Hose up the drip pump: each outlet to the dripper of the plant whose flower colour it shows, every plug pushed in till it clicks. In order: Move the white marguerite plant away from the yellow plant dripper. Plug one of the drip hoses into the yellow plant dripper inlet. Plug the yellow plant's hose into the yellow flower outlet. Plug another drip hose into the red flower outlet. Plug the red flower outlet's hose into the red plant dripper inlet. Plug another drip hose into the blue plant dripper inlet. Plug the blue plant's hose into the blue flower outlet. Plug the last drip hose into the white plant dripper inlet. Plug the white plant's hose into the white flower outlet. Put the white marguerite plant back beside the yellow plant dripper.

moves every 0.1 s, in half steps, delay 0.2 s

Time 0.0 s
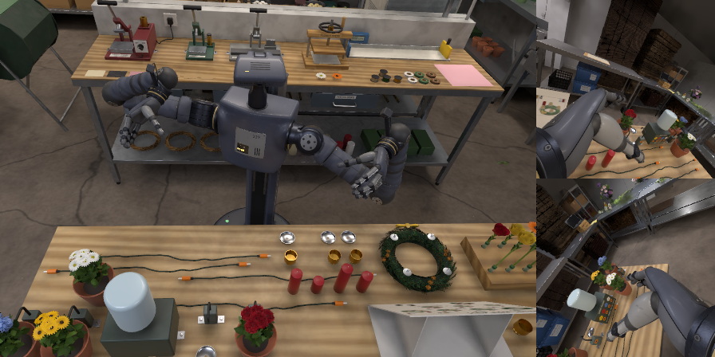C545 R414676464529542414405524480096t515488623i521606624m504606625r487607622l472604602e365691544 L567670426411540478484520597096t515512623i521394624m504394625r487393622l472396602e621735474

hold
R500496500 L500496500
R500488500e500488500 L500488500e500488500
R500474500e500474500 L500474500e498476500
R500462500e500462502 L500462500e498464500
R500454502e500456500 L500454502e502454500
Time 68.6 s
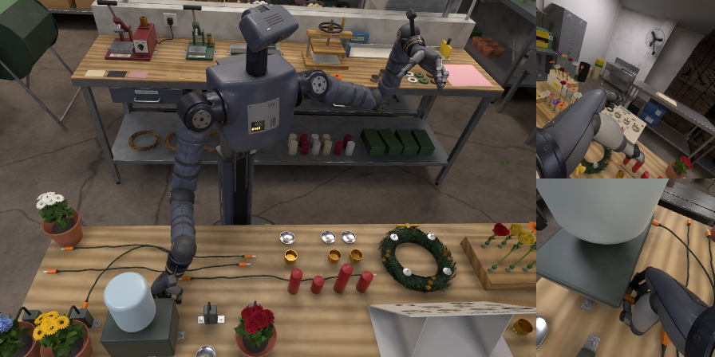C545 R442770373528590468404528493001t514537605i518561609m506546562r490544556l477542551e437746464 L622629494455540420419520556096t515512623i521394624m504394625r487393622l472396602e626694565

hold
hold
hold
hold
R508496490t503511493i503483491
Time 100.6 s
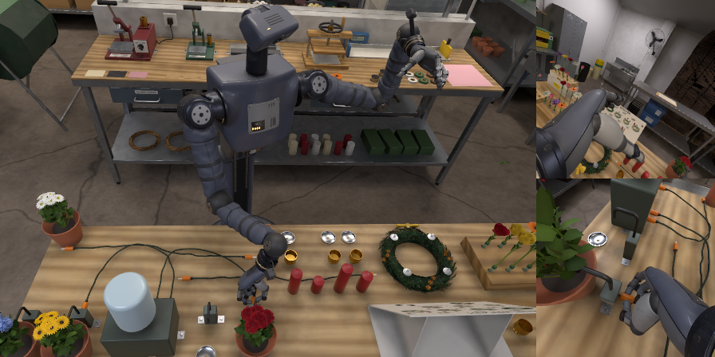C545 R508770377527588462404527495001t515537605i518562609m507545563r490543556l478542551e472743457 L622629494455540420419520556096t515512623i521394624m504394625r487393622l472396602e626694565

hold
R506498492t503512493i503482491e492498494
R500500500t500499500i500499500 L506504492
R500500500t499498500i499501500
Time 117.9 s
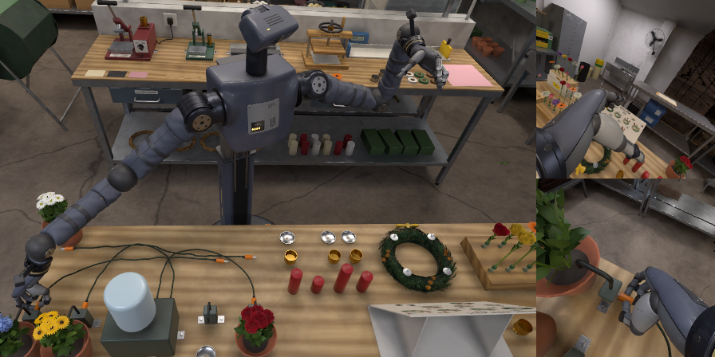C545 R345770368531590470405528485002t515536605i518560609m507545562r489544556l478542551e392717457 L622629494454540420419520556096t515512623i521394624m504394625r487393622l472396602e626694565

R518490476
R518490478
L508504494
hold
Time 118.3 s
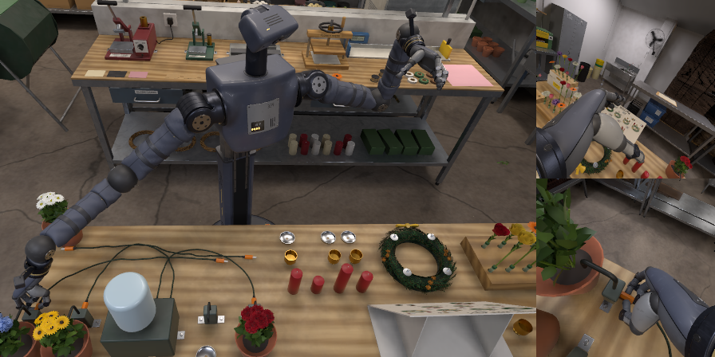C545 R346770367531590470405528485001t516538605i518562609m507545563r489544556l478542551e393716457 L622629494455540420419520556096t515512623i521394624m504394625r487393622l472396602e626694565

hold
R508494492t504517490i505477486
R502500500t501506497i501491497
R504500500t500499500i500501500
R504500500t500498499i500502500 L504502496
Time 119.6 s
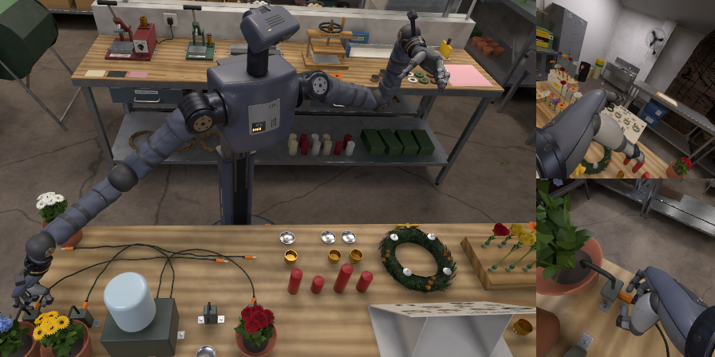C545 R345766368531590469405527484014t517527607i517568608m506544571r490540561l478540557e392717459 L623629493455540420419520556096t515512623i521394624m504394625r487393622l472396602e626694565

R560460516490502506500l500500502 L502500504
R584464517488502508500m500500501r500500502e514538558
R598472517486502506500m500500501e522540556
R604480517488502502500l501499501e528542546
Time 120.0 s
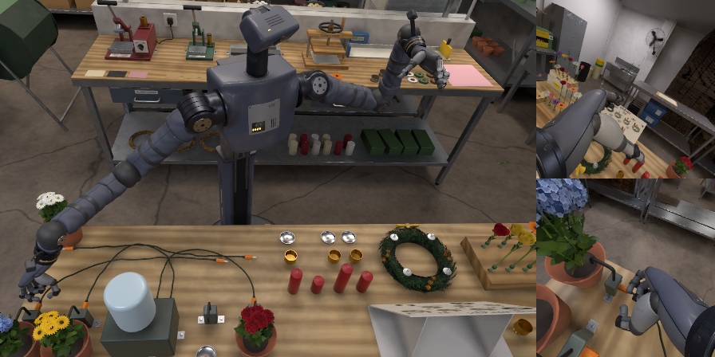C545 R356759371527589462404522483014t517527606i517568608m506543574r490540565l478540559e393723470 L623629493455540420419520556096t515512623i521394624m504394625r487393622l472396602e626694565

R606490517490502498500e532540534
R606496517492502496500e534536526
R608500517494502496500e536532520
R608500517496502494500e536530514
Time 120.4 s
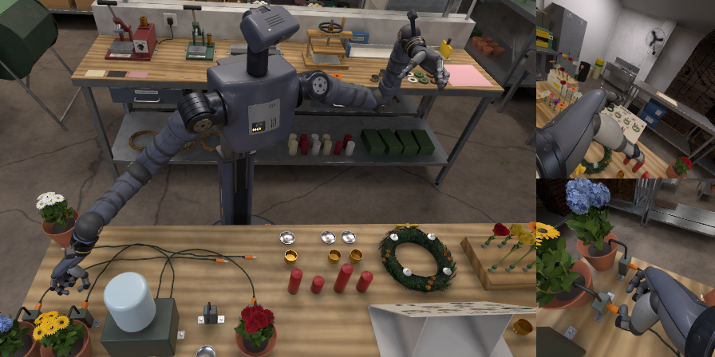C545 R381755375525585454403520484013t517527606i517568608m506543574r490540566l479539560e399732479 L623629493455540420419520556096t515512623i521394624m504394625r487393622l472396602e626694565

R608502517498504492500e538528508
R606504515500504492500e538528504
R598512515502502492500e538524498
R590518513504502490500e536522496
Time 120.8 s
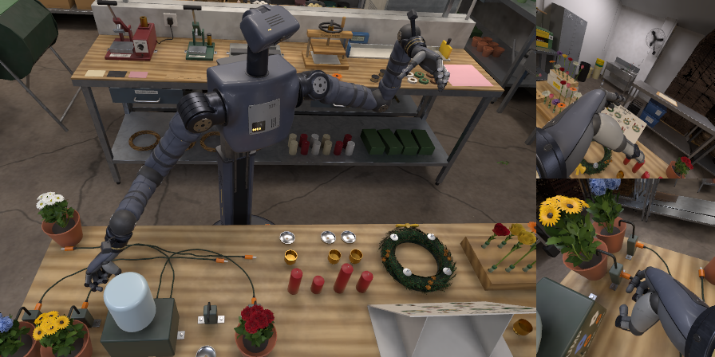C545 R405756379528583452404524486013t517527606i517568608m506543574r490540566l479539560e408738481 L623629493455540420419520556096t515512623i521394624m504394625r487393622l472396602e626694565

R578520513508504490500
R568520510510504492500
R556518508508502494500
R546516508506500496500
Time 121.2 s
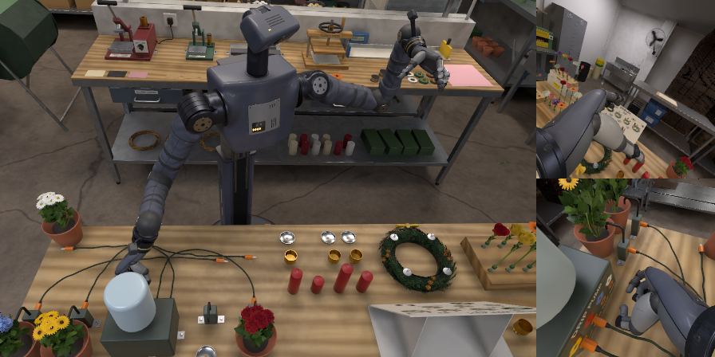C545 R421760381532584456405531490013t517527606i517568608m506543574r490540566l479539560e415742479 L623629493455540420419519556096t515512623i521394624m504394625r487393622l472396602e626694565

R536512506506500496500
R526510504504502496500
R514506502
R504502500502500500500
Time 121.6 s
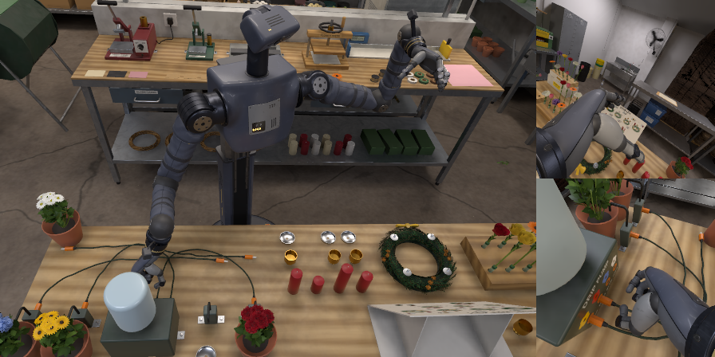C545 R428763383534584458406534492013t517527606i517568608m506543574r490540566l479539560e420744478 L623629493455540420419520556096t515512623i521394624m504394625r487393622l472396602e626694565

hold
hold
hold
R504510494
R508520488
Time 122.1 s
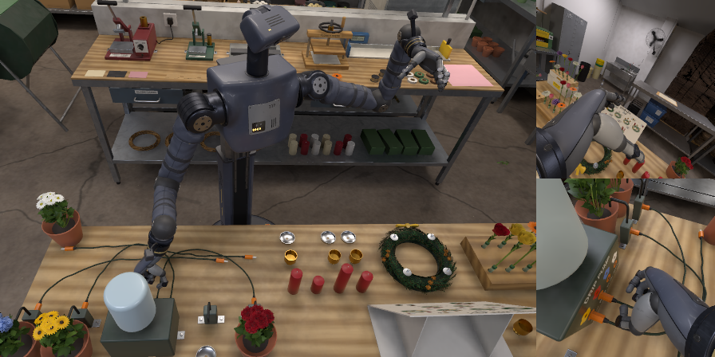C545 R428763382533585459406533493013t517527606i517568608m506543574r490540566l479539560e420744478 L623629493455540420419520556096t515512623i521394624m504394625r487393622l472396602e626694565

R510526486502500498500e504500492
R510528484
R508524486
R506516492
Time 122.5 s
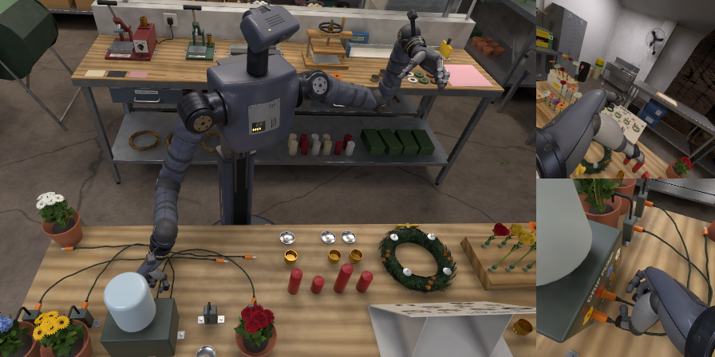C545 R430767380534585460406534493013t517527606i517568608m506543574r490540566l479539560e421745476 L623629493455540420419519556096t515512623i521394624m504394625r487393622l472396602e626694565

R504508496
R502502500502502500500
R500500500
R500500500500500500500
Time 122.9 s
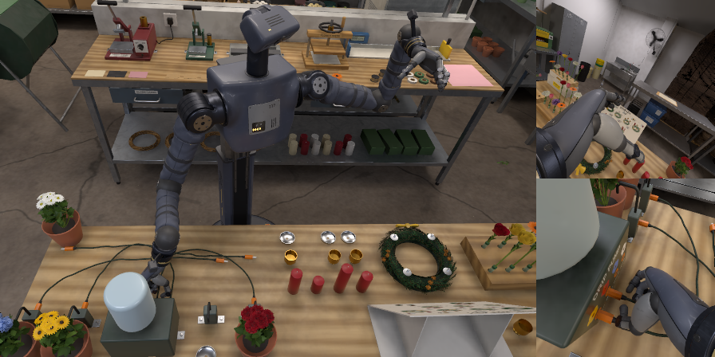C545 R431770378534585460406534493013t517527606i517568608m506543574r490540566l479539560e423745475 L623629493455540420419520556096t515512623i521394624m504394625r487393622l472396602e626694565

hold
Rt501504500i501495500
R498500500t501505500
R498500498i500495500
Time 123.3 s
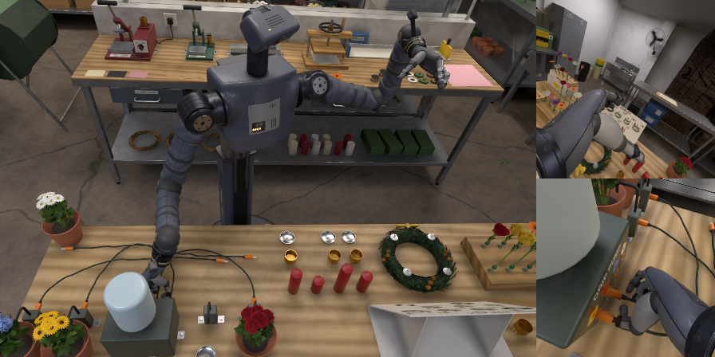C545 R431770378534585460406534494012t517528606i517567608m506543574r490540566l479539560e423745475 L623629493455540420419520556096t515512623i521394624m504394625r487393622l472396602e626694565

Rt500502500i500494500
hold
Rt500501500i501496500
Rt500502500
